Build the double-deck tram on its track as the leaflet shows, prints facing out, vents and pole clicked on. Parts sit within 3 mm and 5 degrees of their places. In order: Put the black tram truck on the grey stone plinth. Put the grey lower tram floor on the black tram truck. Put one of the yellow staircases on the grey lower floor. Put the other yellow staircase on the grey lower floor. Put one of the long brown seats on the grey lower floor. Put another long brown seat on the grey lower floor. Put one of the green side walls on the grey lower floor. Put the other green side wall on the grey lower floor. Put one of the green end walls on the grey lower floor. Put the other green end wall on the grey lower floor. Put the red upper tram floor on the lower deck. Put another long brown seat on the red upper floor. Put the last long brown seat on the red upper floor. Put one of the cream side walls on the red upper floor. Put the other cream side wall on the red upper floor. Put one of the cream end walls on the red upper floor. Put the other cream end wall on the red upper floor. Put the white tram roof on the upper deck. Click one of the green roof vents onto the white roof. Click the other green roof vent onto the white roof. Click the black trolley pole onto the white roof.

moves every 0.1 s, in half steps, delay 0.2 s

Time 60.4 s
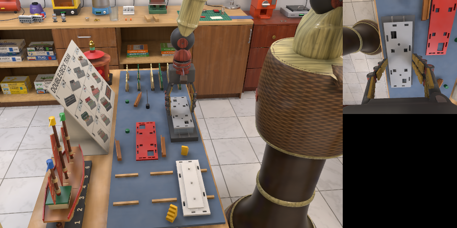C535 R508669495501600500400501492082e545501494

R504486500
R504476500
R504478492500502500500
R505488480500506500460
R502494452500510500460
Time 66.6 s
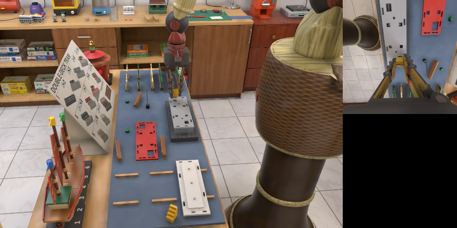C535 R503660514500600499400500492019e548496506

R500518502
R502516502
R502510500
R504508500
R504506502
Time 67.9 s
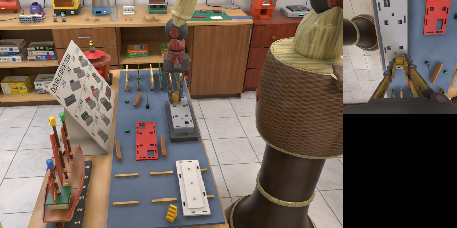C535 R503667514501600499400500492019e545501507

hold
hold
hold
R502496502500500500511
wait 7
R502494500
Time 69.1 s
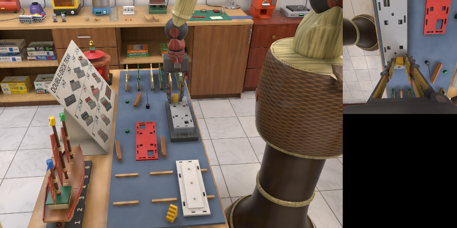C535 R503667514500600499400500492030e545501507

R504482500
R504466500
R502446500
R500436500500500500506
R502454492500502500500
R501478480500504500500
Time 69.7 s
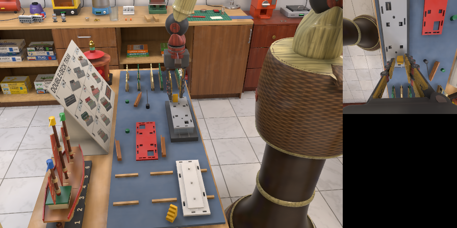C535 R503662514500600499400500492030e548496506

R500494452500506498500
R499498424500510498500
R500498396500512500500
R499498378500514500500
R499496372498516500500
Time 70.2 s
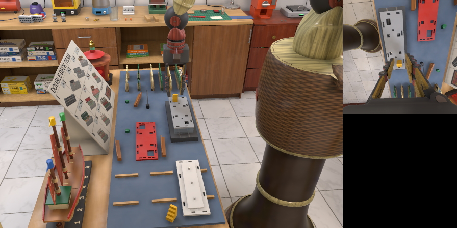C535 R503655504501600499400501497036e551492499

R499496372498518500500
R499496374498518500500
R499498372498516502500
R497496372498516502500
R497496372498516500500
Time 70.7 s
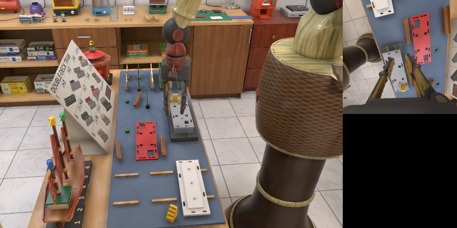C535 R502655471501600501401501511036e550493479

R497496372496516500500
R497496372496516500500
R497494372498518500500
R497494372498518500500
R497496372498516502500
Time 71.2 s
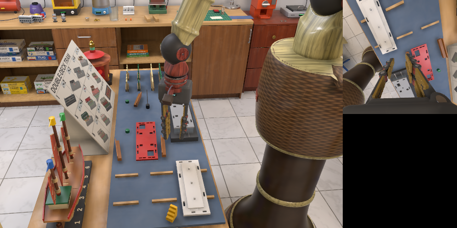C535 R500655436501600501403500526036e551496459

R497498372496516502500
R497506372496516500500
R497520378498516500500
R498540390498514500500
R498552410498512500500
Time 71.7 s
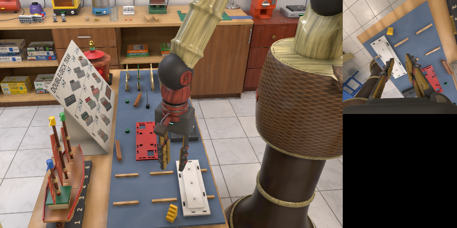C535 R498655402500600501408500540036e553504441

R500544440
R501526468496504502500
R500506490
R502498502
hold
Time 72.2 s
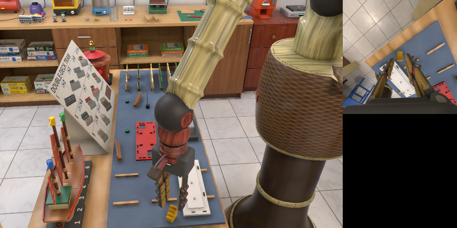C535 R498667381501600501412500548036e551519428

R502498500500500500500
hold
hold
R502504502
R502514504
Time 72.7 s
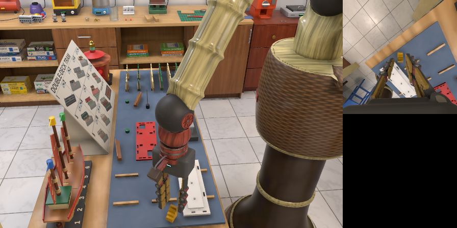C535 R498667380500600500413500549036e551519428

R502532504
R500544502
R502540502
R502522502500502500472
R502506502
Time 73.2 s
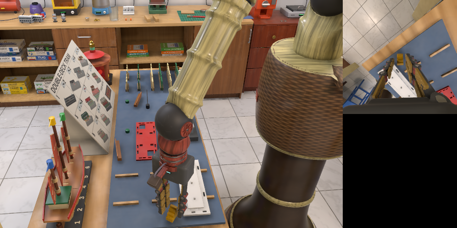C535 R497674381501600500413500549036e549524426

R504498502498500502500
R504496502
hold
hold
hold
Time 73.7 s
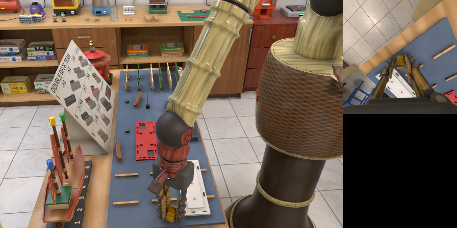C535 R497677381500600500413500549027e549527426

hold
R502480502
R502460504
R502430512500498500500
R507414528502496498500
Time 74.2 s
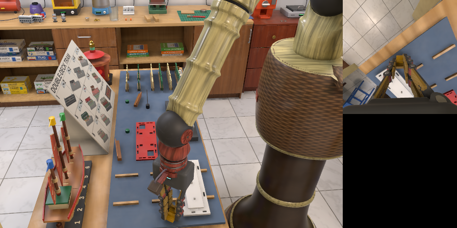C535 R498677381500600500413500549019e549526426

R510420556500490500500
R515446587500484500500
R519472615500482498500
R519488627502478498500
R521498633502476500500
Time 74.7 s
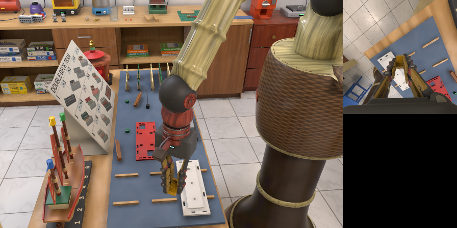C535 R499660389499600499410500544019e553509435

R523498633502476500500
R523496633502478500500
R523496635502478500500
R523498635502476500500
R521498633502476500500
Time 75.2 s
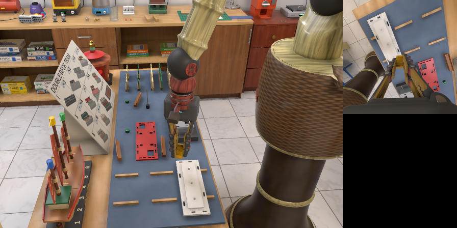C535 R505658426500600499403500523019e553499453

R519498633502476500500
R519498631502478500500
R519498619502480500500
R516498601502482500500
R513496570502488500500
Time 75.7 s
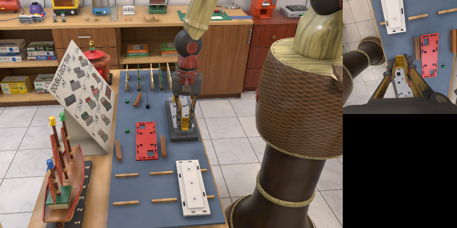C535 R510658461500600498400500502019e553493473

R508498540502492500500
R503500518
R500502506
R500502502
R502502502
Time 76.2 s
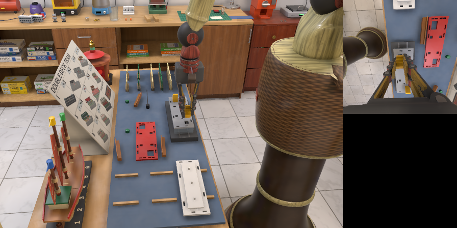C535 R513658477501600499400501492019e553492483

hold
R504498502
hold
hold
hold
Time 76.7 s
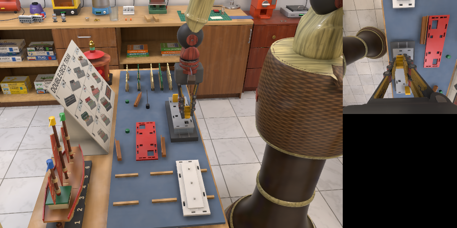C535 R513659477501600499400500492019e552493483

R502504502
R504512502
R504518502
R502518502500500502500
R502514500
R502512500
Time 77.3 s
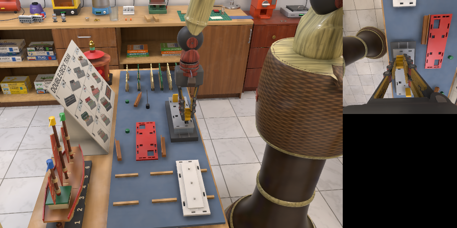C535 R513662477501600499400501492019e551495482

R502508502
R502506502
hold
hold
R502498502
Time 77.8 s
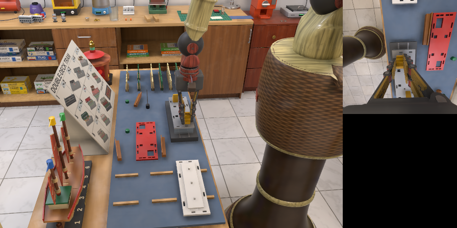C535 R513666477500600499400500492019e549498482

hold
R502498502500500500511
hold
hold
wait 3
R502494502
